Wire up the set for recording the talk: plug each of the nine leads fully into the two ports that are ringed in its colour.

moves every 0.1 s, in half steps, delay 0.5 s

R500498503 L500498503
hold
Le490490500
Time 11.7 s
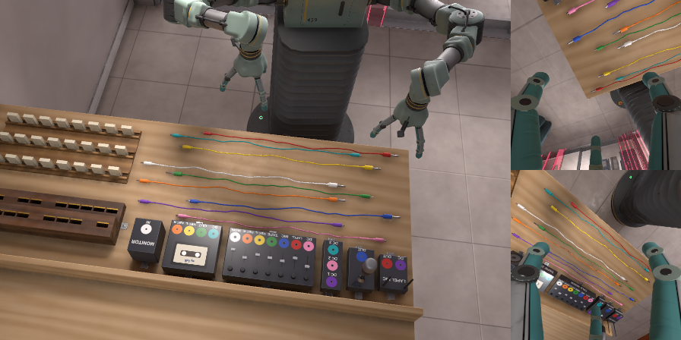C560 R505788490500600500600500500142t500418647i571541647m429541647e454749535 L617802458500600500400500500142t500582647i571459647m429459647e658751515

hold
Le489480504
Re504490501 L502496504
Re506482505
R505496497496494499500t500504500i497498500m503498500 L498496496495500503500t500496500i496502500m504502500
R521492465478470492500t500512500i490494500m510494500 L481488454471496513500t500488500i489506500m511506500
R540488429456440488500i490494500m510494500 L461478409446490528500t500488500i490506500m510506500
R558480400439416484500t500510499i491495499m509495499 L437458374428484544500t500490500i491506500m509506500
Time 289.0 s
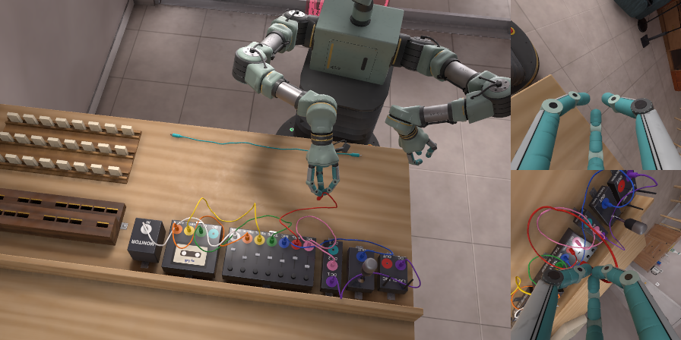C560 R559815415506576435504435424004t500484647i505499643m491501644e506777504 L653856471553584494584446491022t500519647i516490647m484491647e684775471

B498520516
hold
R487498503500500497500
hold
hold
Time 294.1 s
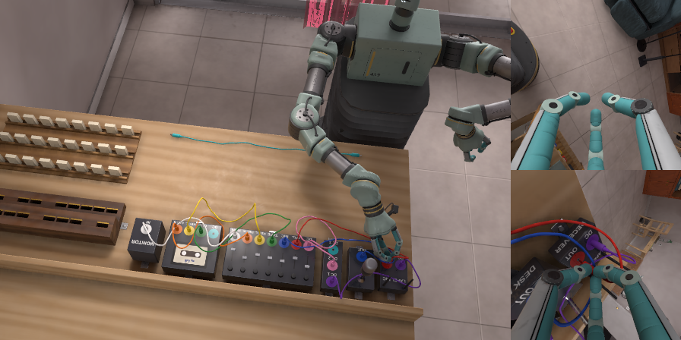C560 R610854380537564432514424437005t500484647i507500644m492504644e546814477 L698857476553585503585447504022t500519647i516490647m484491647e729775480

R499480502
R499478502
R499480504
Rt500501500
Rt500502500
Rt500503499
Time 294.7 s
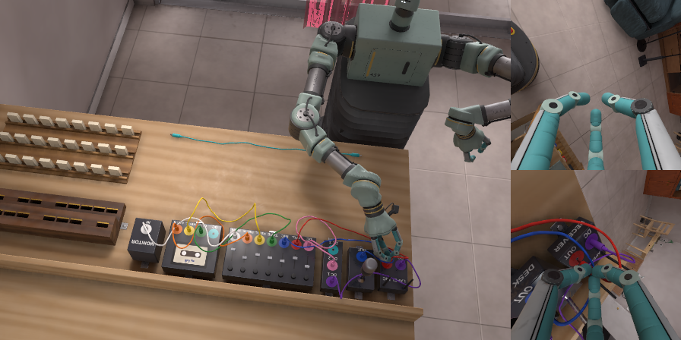C560 R610853380536564433514425436004t500484647i506498643m492502644e547814477 L698857475553585503585447503022t500519647i516490647m484491647e729775480

Rt500503499
Rt500503498
R500498503t500503498
R499504504503498497500
R499512504507496495500
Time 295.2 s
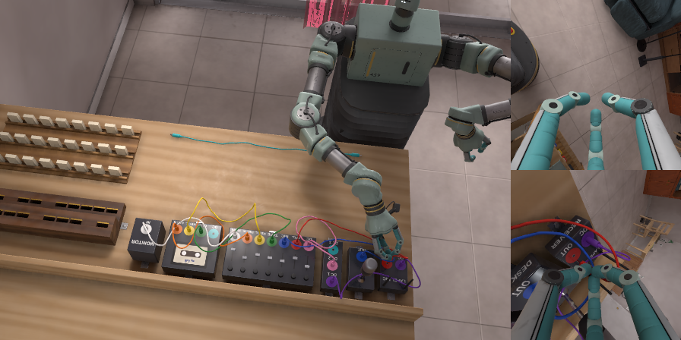C560 R610850380536564433514425436004t500484647i506498643m492502644e547812477 L698857475553585503585447503022t500519647i516490647m484491647e729775480

R499516504507494495500
R499514502
R498508499501498498500
R500504497
R499504502
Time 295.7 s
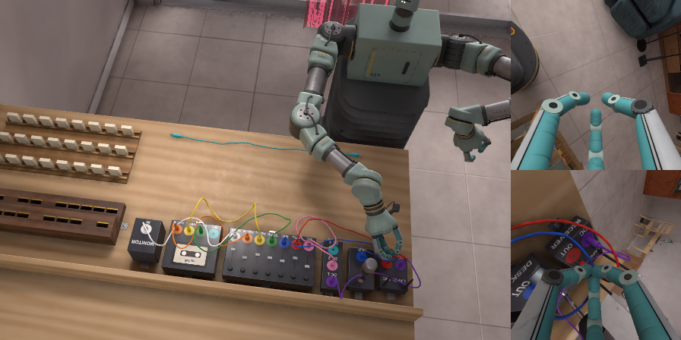C560 R610851380537564433514425436004t500485646i506498643m492502644e547812477 L698857475553585503585447503022t500519647i516490647m484491647e729775480

R499506504
R498506506t500498501
R498504506t500498502
Rt500498502
hold
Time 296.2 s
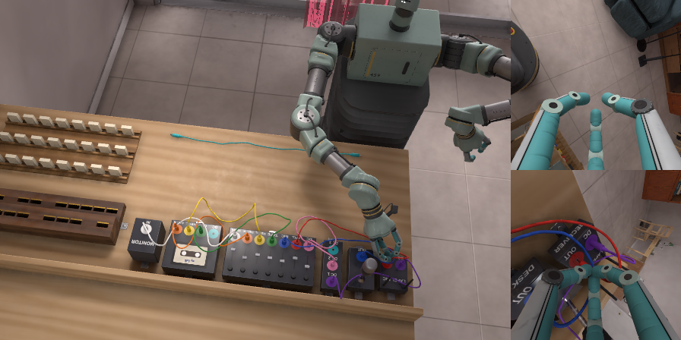C560 R610853380540565435514426434003t500486646i506498643m492502644e547815477 L698857475553585503585447504022t500519647i516490647m484491647e729775480

Rt500501500
Rt500502499
R497506503
R499510504
R499516504
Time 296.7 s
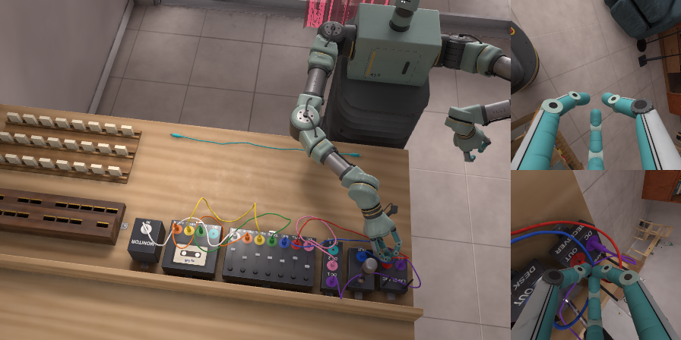C560 R610854380540565435514426434005t500484648i506498643m492502644e547815477 L698857476553585503585447504022t500519647i516490647m484491647e729775480

R498520506
R498524506
R497528507t500499500
R498526506
R498530506m509493495
R498534506
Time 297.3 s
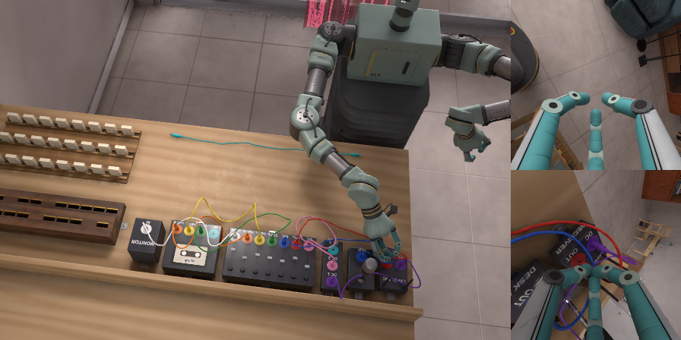C560 R610854380540565435514426434004t500485647i506499644m492503644e547815477 L698857476553585503585447504022t500519647i516490647m484491647e729775480

R496536505i487494492m509491494
R496538505m510493494
hold
hold
hold
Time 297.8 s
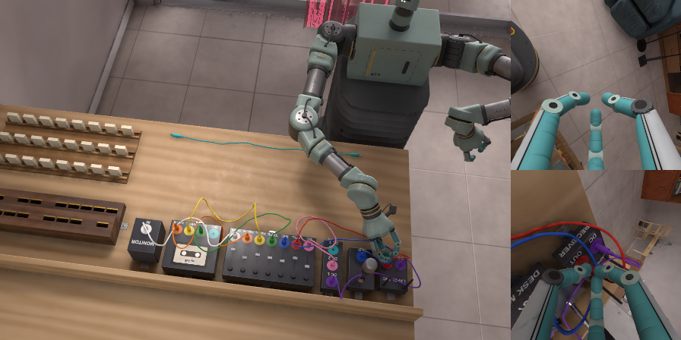C560 R610856381540564435513425435006t500484647i507501644m492506645e546817478 L698857476553585502585447504022t500519647i516490647m484491647e729775480

hold
hold
hold
hold
hold
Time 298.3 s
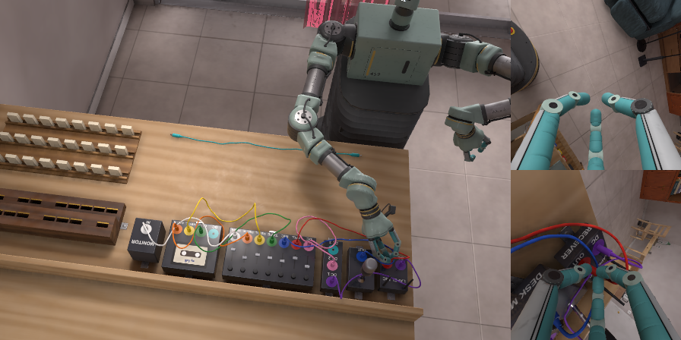C560 R610857381540563434513425436009t500484647i508505645m492509645e546818478 L698857476553585502585447504022t500519647i516490647m484491647e729775480

R499532504
R498534506
R498536506
R498536506
R499536504
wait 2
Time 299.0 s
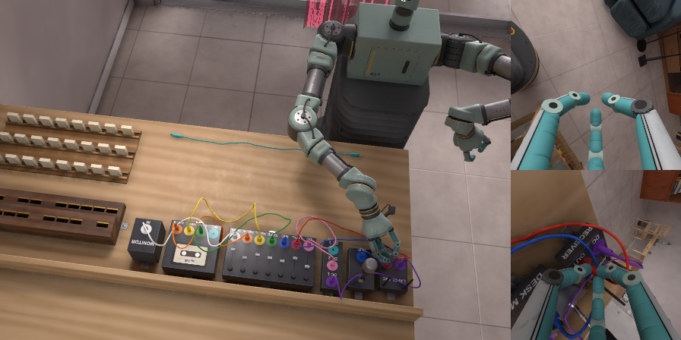C560 R610858381540563434513425436009t500484647i508505646m492509645e546819478 L698857476553585502585447504022t500519647i516490647m484491647e729775480

R501510498t500497500i509505501m491501502 L494498501
R501494496i510505501m489501502 L486498501
R500484497i511505501m488501502 L477498502
R496472505i508504501m490499502 L473498504
R487458523i501501500m494499501e477468507 L468498508
R476448539i498499500m500499500e459464513 L464496509
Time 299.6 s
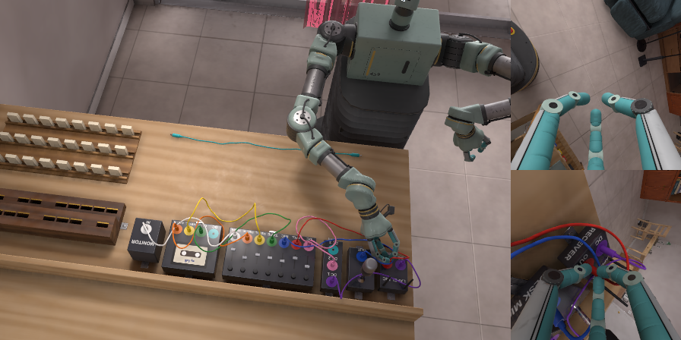C560 R609859382540563434513425436010t500484647i508505646m492510645e545819478 L698857476553585502585447504022t500519647i516490647m484491647e729775480

R461440558504494508500i497498500m504499500 L460496508
R443438577509486518500m505500499 L457498506
R424450600515472533500 L454498506
R407464618520462545500i499500500 L451498507
R397476630524456553500 L450498508
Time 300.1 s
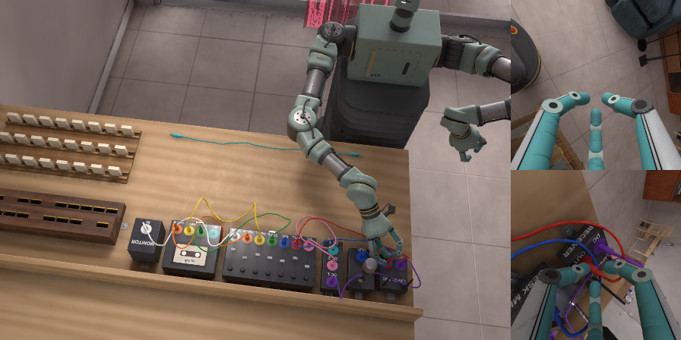C560 R609856382539565435514426434026t500481647i519511647m479510647e545817478 L693857476553585503585447504022t500519647i516490647m484491647e725774478

R392482636529452557500 L447498508
R391484638530450558500 L447498508
R391486638529450560500 L447498508
R392490636529450560500 L447498508e445504482
R392494634529450560500 L448498507
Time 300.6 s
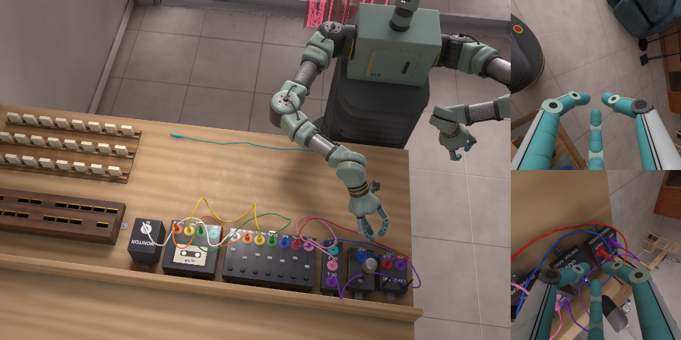C560 R596847399536576446535435432022t500481647i516509647m484510646e531806484 L685857477553585503585447503022t500519647i516490647m484491647e716772475

R393504629529450560500 L451500507
R392514624529452560500 L455500507
R393524619529452560500 L458498507
R391530618530452561500 L462498508
R391532615530452561500 L467498506
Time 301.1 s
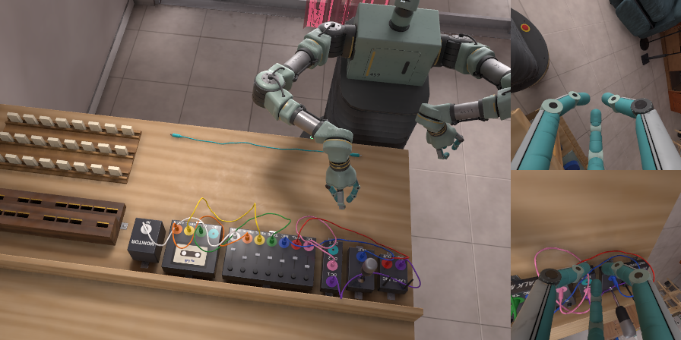C560 R575845426516594470574469441022t500481647i516510647m484510646e519794495 L674857478553585503585447503022t500519647i516490647m484491647e704770471

R391532615529452560500 L471498504
R396532612527454558500 L473498504
R404530605526456554500 L476498504
R421524588522464546500 L481498505
R440518567518472535500 L485500503
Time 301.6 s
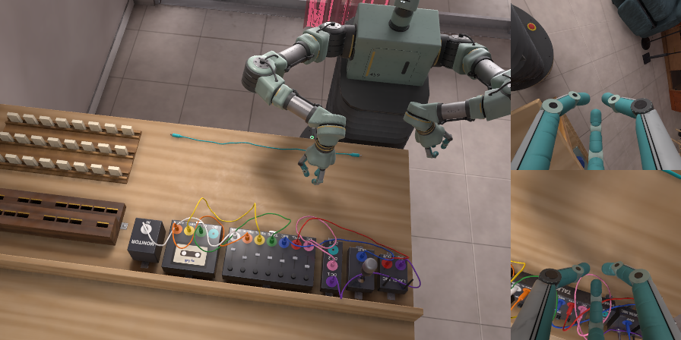C560 R553849451484598489594511467022t500481647i516510647m484510646e511787504 L666857480553585503585447503022t500519647i516490647m484491647e695770469

R463510542511482522500
hold
hold
hold
hold
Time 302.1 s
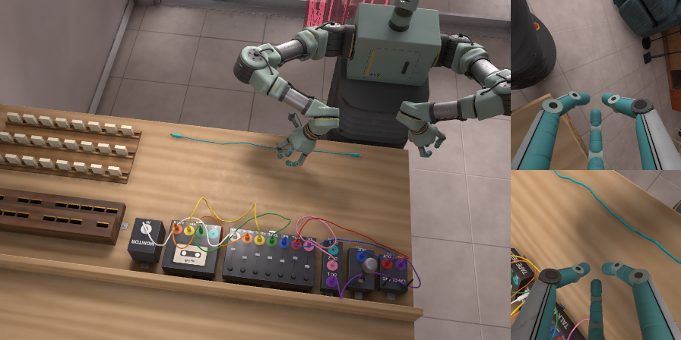C560 R534855471453588496588547499022t500481647i516510647m484510646e506786511 L661857480553585503585447504022t500519647i516490647m484491647e689770469

hold
hold
L503496503
R504498501 L506496502
hold
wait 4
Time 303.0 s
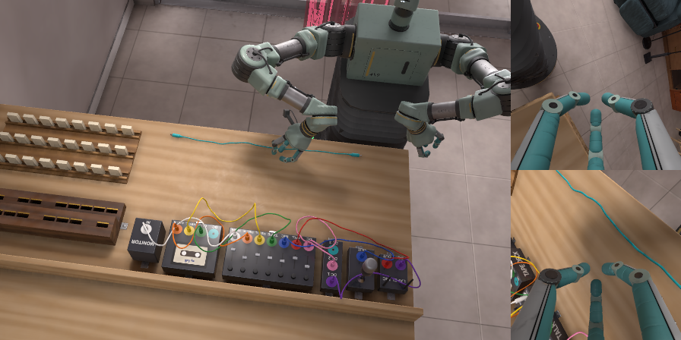C560 R530856475447585496585553506022t500481647i516510647m484510646e504786513 L660857480553585503585447504022t500519647i516490647m484491647e687770469

B500495498
B501484493
B502470488
L490496502498498499500 B503457483
L487496503 B503447478
B503439475
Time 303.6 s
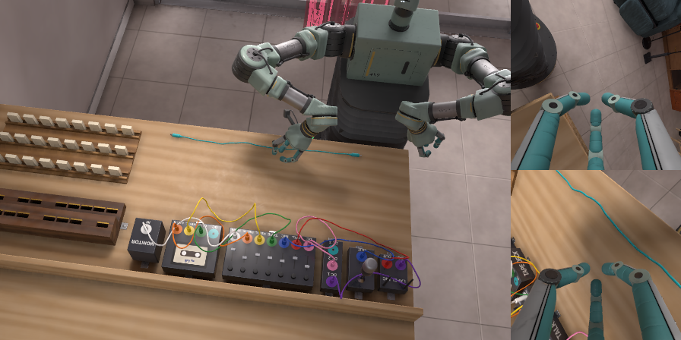C560 R530857475447585496585553506022t500481647i516510647m484510646e505786513 L660857480553585503585447504022t500519647i516490647m484491647e688770469

R500498503 B504435473
B504434473
B503436473
B503440475
B503447478
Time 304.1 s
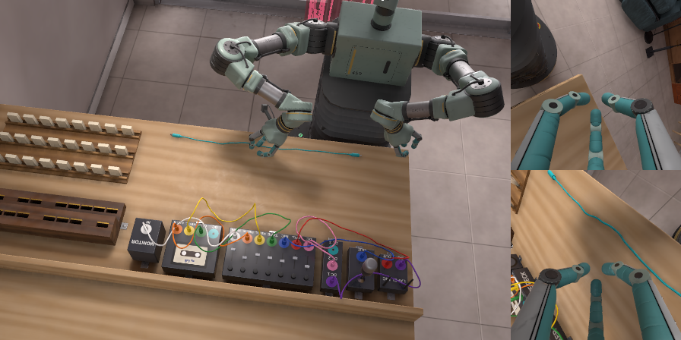C560 R507857482447585499585553501022t500481647i516510647m484510646e486786520 L637857480553585500585447500022t500519647i516490647m484491647e667770468

B503457482
B502470487
B501483493
hold
hold
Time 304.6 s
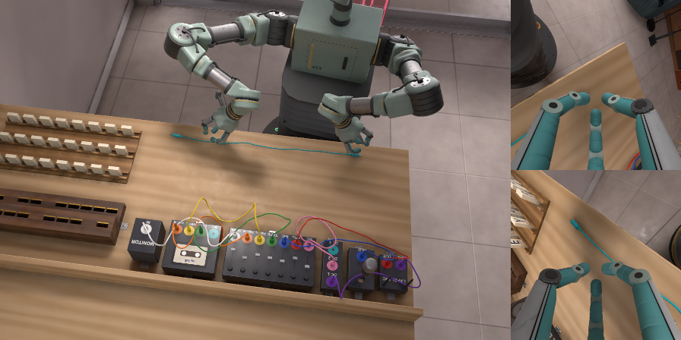C560 R468857497447585504585553493022t500481647i516510647m484510646e451786536 L597857484553585495584447492022t500519647i516490647m484491647e627770468

hold
R499498502
hold
hold
hold
